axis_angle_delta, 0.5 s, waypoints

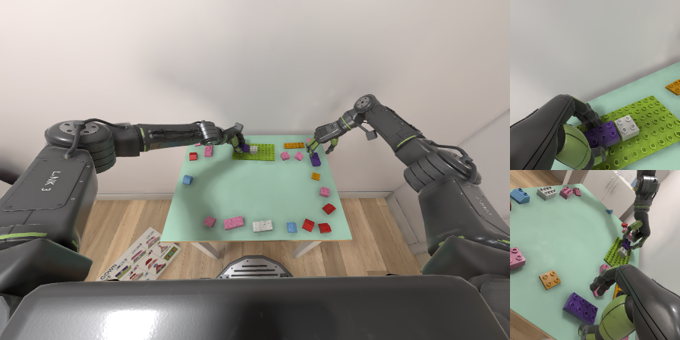R 556 -278 809, 0 0 -100, -6 100 0, 54, tips 15 12 124, 24 81 125, 6 81 125, -10 40 66, -22 39 60. L 613 50 784, -2 -39 -92, -100 6 0, 26, tips 16 -25 124, 24 -67 125, 6 -67 125, -10 -43 56, -22 -42 51. Base. Head -1 55. Camera 96 -2 1346, 57 -1 -82, -2 -100 0

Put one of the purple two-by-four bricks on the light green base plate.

right position: 0.0 0.0 0.0; rotation: 1.00 0.00 0.09 0.1; gripper: 5.4; thumb: 0.0 -0.1 0.0; index: 0.0 0.0 0.0; middle: 0.0 -0.1 0.0; ring: 0.0 0.0 0.1; little: 0.0 0.0 0.1
left position: 0.1 -0.5 -0.7; rotation: 0.97 0.23 -0.01 0.4; gripper: 1.1; thumb: 0.2 -1.7 -0.5; index: -0.1 0.9 -0.2; middle: -0.1 0.8 -0.3; ring: 0.0 0.0 0.0; little: 0.1 0.0 0.0
head: -0.1 -0.1
